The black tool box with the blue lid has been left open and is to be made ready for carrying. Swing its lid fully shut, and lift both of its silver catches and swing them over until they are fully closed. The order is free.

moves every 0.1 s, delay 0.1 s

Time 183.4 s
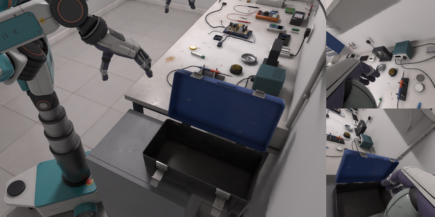C544 R480593383500600500595500530093t515490622i521603619m504605623r487605619l472601598e388563334 L522595497500600500405500470093t515510622i521397619m504395623r487394619l472398598e443583540

hold
R505500503499499500500
R513502507497497499500
R525505512495493499500 L500500500
R536506517492490498500
R544508521490489497500e548484512
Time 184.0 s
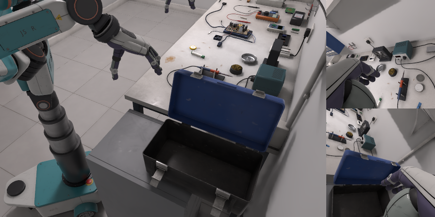C544 R488595386501600494593501537093t515490622i521603619m504605623r487605619l472601598e396561334 L522595496500600500405500470093t515510622i521397619m504395623r487394619l472398598e443583540

R548509524490488497500e549479519
R549510525489487497500e549479525
R550511524489486497500e548481529
R550511523489486496500e546483532
R549510523489487496500
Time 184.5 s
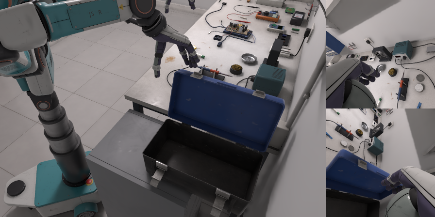C544 R515600399509596474581507558093t515490622i521603619m504605623r487605619l472602598e423551346 L522595496500600500405500470093t515510622i521397619m504395623r487394619l472398598e443583540

R549510523489487496500
R549511523489486496500
R549512523489486496500e543508533
R548512522489486496500e544520528
R548513521489486497500e542525527
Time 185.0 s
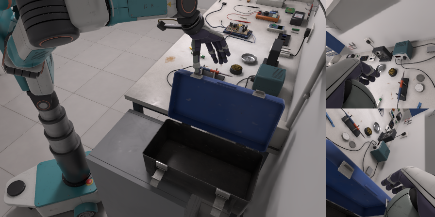C544 R543607411523588459565517574093t515490622i521603619m504605623r487605619l472602598e448549366 L522595497500600500405500470093t515510622i521397619m504395623r487394619l472398598e443583540

R547514519490487497500e539526530
R543518515492490497500e533525529
R537523511494493497500
R528522506497496498500
R518518503
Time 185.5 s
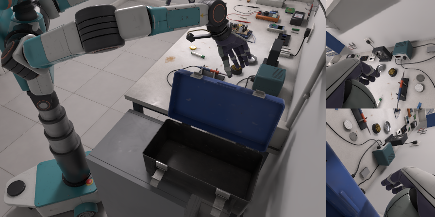C544 R566617419535580452551527581093t515490622i521603619m504605623r487605619l472602598e468563382 L522595496500600500405500470093t515510622i521397619m504395623r487394619l472398598e443583540

R509510501
R502503500
R500499500
hold
hold
hold
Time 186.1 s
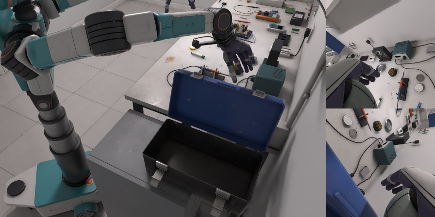C544 R570622420535580452551527582093t515490622i521603619m504605623r487605619l472602598e471567386 L522595497500600500405500470093t515510622i521397619m504395623r487394619l472398598e443583540

hold
R499498500
hold
R499499500
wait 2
R498508498
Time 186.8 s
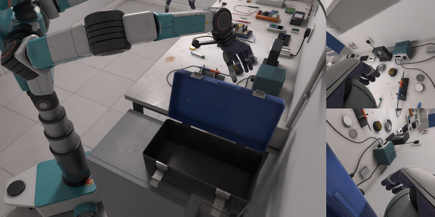C544 R570621420535580452551527582093t515490622i521603619m504605623r487605619l472602598e471567385 L522595497500600500405500470093t515510622i521397619m504395623r487394619l472398598e443583540

R497519495
R496529493
R495532490
R491524485
R488512479501500499500 L498500499
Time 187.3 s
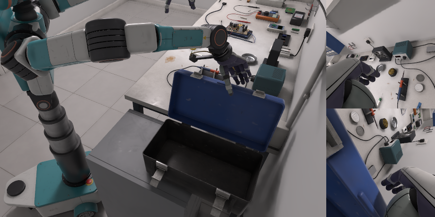C544 R568634416535580451551527582093t515490622i521603619m504605623r487605619l472602598e471570382 L522595497500600500405500470093t515510622i521397619m504395623r487394619l472398598e443583540

R485501475507501496500 L493502494500503499500
R482496473512503495500 L488505487499506498500
R480497470515503494500 L482509478499509497500
R481499470516503493500i501497501 L476512471499511496500
R481501471517504493500i501497501 L473515467499513495500
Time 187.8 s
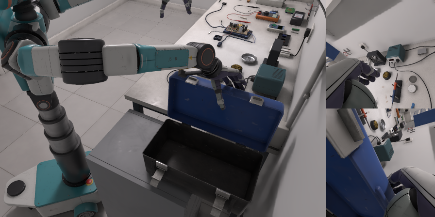C544 R560634403542584466556506583093t515490622i520606618m504605623r487605619l472602598e461571362 L516599489503600499402503480093t515510622i521397619m504395623r487394619l472398598e443586542

R481503472517504493500i501497501 L472516466498514495500
R481505472517503493500 L471517466498514495500
R481506472516503493500i501498501 L472517465499515495500e500514503
R482507470516503493500 L473517465499515495500e501512500
R483508469517503492500 L473517466498514496500e502514498
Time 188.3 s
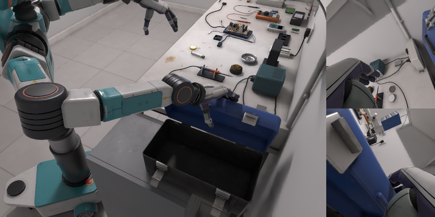C544 R550637388552585491560472575093t515490622i522602619m504605623r487605619l472602598e442586339 L501608470513599495401514508093t515510622i521397619m504395623r487394619l472398598e442595546

R484509470517504492500i500501500 L473517465498515496500e503515495
R484512470517504493500 L474517465498515495500e503516495
R485515470516504493500 L475517466498514495500
R485518471516504493500 L475517466498514495500
R486521474516503492500 L476517466498515495500
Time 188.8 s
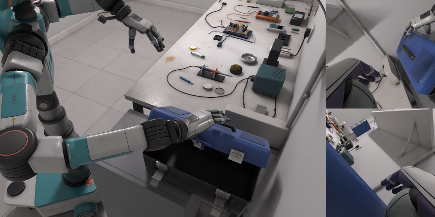C544 R542643371563576513558442557093t515489622i522603619m504605623r487605619l472602598e423611329 L487618450520597487409523534093t515510622i521397619m504395623r487394619l472398598e444604543

R487524477517503492500 L476517466499515495500
R489526481517503493500t500502501e480572528 L478518465499514495500
R489528482516503493500e486563533 L481520465498514495500
R489529483515503493500t501503501e490554536 L486523465498513495500
R490527486513503494500 L493525465498512496500
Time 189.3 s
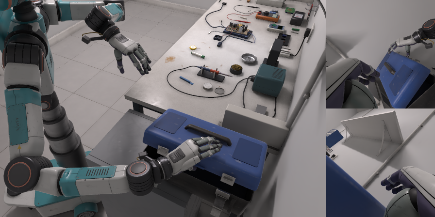C544 R536657360574559531551420531093t514488622i522603619m504605623r487605619l472602598e410651340 L476628429525594478424533557093t515510622i521397619m504395623r487394619l472398598e447613535

R494521492508502497500t502504501 L503528466499510497500
R497515496 L512530470499507498500e502516482
R498509498t503504501 L519528476499505498500
R498506499t502505501 L523527481
R499504499 L526526484
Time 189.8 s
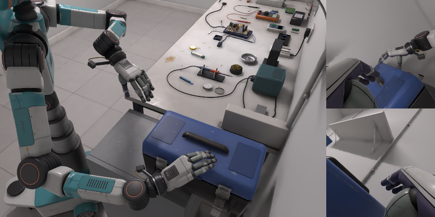C544 R534667357577552535548415521093t515489622i522603619m504605623r487605619l472602598e409664352 L482644413526593474435537567093t515510622i521397619m504395623r487394619l472398598e448622525

R499503499 L527525485
R499501500t502504500 L527523486
R499500500 L525524488
R499501500 L522525489
R499501500 L517526491
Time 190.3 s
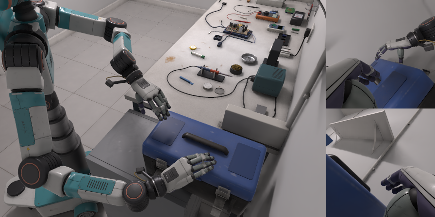C544 R534668356577553535548415522093t516492622i522603619m504605623r487605619l472602598e409665352 L496658405526593473435537567093t515510622i521397619m504395623r487394619l472398598e448629515

R499501499 L509524496e497509493
R499501498t500501501 L502520500
R495504495 L499516501
R490509490500500500500t499500501 L498514502
R481515486501500498500t499499500 L497512502
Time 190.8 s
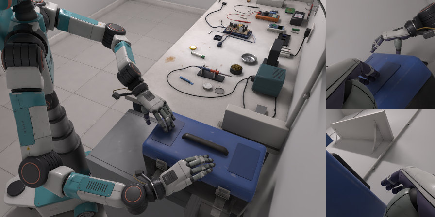C544 R532670354577553535548415522093t516493623i522603619m504605623r487605619l472602598e409665353 L499670403526593473435537566093t515510622i521397619m504395623r487394619l472398598e447634511

R473519485502499496500t499498499e485510509 L497513502
R467522484502498495500e483510509 L497516502m500504501
R464522485502498494500e483510511 L497518501m500507502
R463520491502499495500t500499500e479510511 L498517501i500504502m501510503r500504501
R463516498502499497500 Li501506502m501512504r501505502
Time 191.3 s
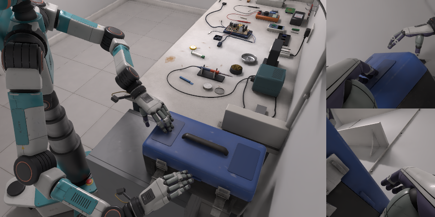C544 R515681347581544538540410520093t515491622i522603619m504605623r487605619l472602598e401670358 L498672404530591471437542565093t515510622i521392617m503387620r487390618l472398598e444639512

R466510506 Li501508503m502515504r501507503
R471505512 Li501509504m502517505r501508503
R479503511 Li501510504m502518505r501509503
R485502508 Li501511504m502520505r501508503
R493501505 Li501511504m502521505r501509503
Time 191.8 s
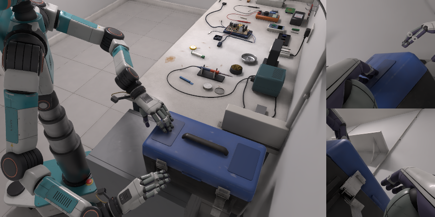C544 R499684351582542539538409519093t515490622i522603619m504605623r487605619l472602598e386674364 L498672403530590470437543565093t515510622i521393617m503387621r487391618l472398598e444640513

L499515501i501511504m502522504r501509503
R501500499 Li501511504m502523504r501510503
Li501511504m502524504
Li501511504m502524504r501509503
Lm502525504r501509503
R502501500 Li501511504m502526504
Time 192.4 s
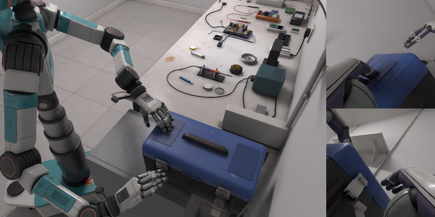C544 R498685351581542540538409519093t515490622i522603619m504605623r487605619l472602598e384674365 L499672403531590470437543565093t515510622i521395619m504390622r488394619l472398598e444640513

Lm502526503
R501501500 Li501511503m502527503
Lm501527503
Lm501528503
Li500511503m501529502
R503499503
R506498510 Lm502530502
